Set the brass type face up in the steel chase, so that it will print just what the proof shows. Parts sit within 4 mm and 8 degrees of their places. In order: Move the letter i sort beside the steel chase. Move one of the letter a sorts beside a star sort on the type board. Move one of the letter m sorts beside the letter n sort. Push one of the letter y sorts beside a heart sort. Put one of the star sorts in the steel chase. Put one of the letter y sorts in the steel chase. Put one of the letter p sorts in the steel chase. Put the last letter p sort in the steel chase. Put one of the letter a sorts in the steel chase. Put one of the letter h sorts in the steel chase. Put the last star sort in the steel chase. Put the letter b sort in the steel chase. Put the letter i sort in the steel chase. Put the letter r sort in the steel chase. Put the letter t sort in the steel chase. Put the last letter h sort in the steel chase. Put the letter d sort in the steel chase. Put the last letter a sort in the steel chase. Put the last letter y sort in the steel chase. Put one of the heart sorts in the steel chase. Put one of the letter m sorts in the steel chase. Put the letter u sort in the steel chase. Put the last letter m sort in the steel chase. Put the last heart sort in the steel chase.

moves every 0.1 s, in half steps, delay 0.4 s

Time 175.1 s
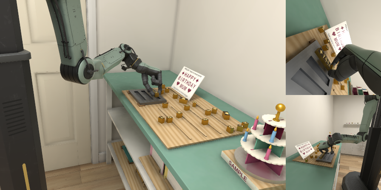C523 R517603509531584456591487539006t521539648i521575650m509554575r487551567e438558440

hold
hold
hold
Rt500505499i501495499
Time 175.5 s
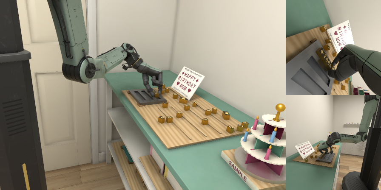C523 R518603509526585454592494540006t521539648i521575650m509554575r487551567e440558443

Rt499500500i500500501
R498500499t500499500i500501500
hold
Rt501499500i500500499
Rt501499500i500501500
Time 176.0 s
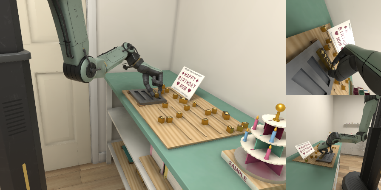C523 R518604509526585453592494540007t521539648i521575650m509554575r487551567e440558443

Rt500498500
hold
hold
R498498499
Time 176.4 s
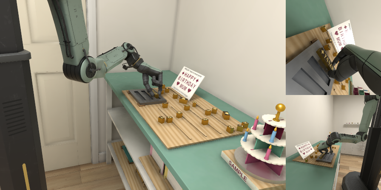C523 R517604509526585453592494540009t520537648i521577650m509554575r487551567e440558443

hold
hold
Ri500500499
Rt500501500
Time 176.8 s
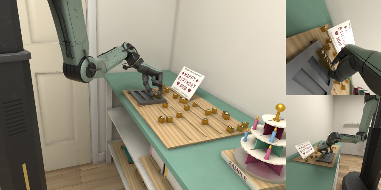C523 R517604509526585453592494540011t520536648i521578651m509554575r487551567e440558442

hold
hold
R500486500
R501472503500498500500
R507460510504488502500t500499500i500499500m500499502r500499502
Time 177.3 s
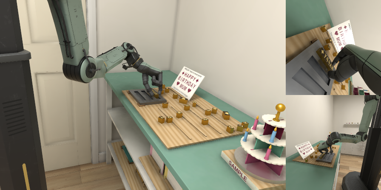C523 R517603509526585453592494540011t520536648i521578650m509554575r487551567e440558442

R513458519505474504500t500496500i500502500m500499507r500498506
R522472530507456508500t499495500i499503500m499499510r500498509
R528488539509444509500m499500510r500498508
R533496543511440509500r500499506
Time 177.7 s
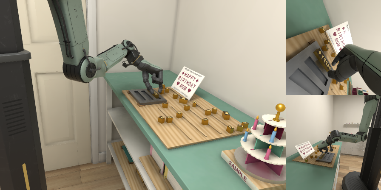C523 R518598510527585455590494543010t520536648i521578650m509553576r487551567e440558442

R533500543510440511500t500499500
R532500541508444510500m500500503r500500502
R531500538508446510500
R531502538506446511500r500500501
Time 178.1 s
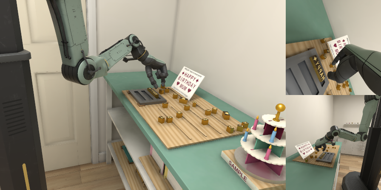C523 R523594518535589470571496570016t520532648i520582650m508552586r487549576e440558439

R533504539503446512500
R531508538503450512500
R525516531503456512500
R516522523502468510500
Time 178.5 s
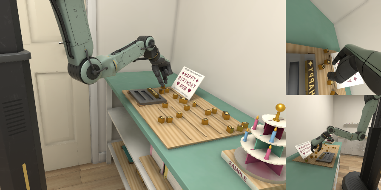C523 R530595529535593492531497595016t520531648i520582650m508552589r487548579e448557442

R506522511502484505500
R500516504
R497508501
R498504499500500500500
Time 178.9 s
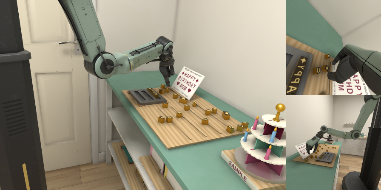C523 R536598537528596503499497600016t520531648i520582650m508552589r487548579e460553449

hold
hold
R500500500
hold
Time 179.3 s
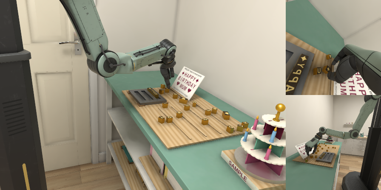C523 R535600537527596504497496600016t520531648i520582650m508552589r487548579e460552449

R500504500i500501500
R501510498498498499500t500504499i500497499m500500499r500500499
R499518497t500501500i500500501m500501500r500500501
R498522499t500499500i500500501
R496522500t500502500i500498500r500500499
